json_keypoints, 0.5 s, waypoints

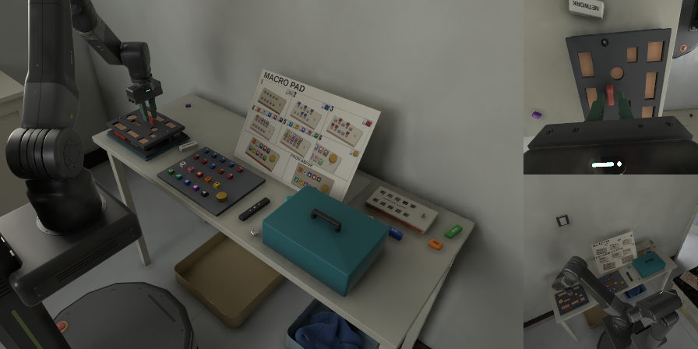R 475 271 86, 0 0 -100, -100 -3 0, 22. Base. Camera -122 -829 759, 57 54 -62, 68 -73 -1
{"arm": {"points": [475.6, 271.4, 205.5, 496.6, 271.9, 85.5, 454.2, 270.6, 85.6]}, "base": [0.0, 0.0, 0.000]}

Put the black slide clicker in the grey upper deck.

{"arm": {"points": [470.0, 177.4, 231.6, 496.0, 185.0, 111.6, 443.8, 169.7, 111.6]}}
